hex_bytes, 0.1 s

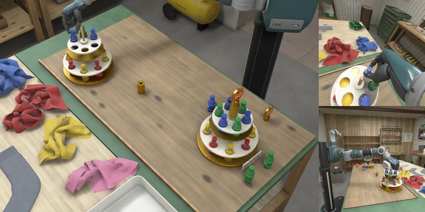R -370 982 1333, -4 94 -35, -100 -3 5, 6, tips 16 31 124, 16 60 125, 7 44 66, -10 42 58, -22 41 53. Base. Camera 1193, 0 74 67, 100 0 0

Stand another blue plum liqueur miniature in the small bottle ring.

800800800800800800EE38007E6807800813806800800800800800800800800800800800800
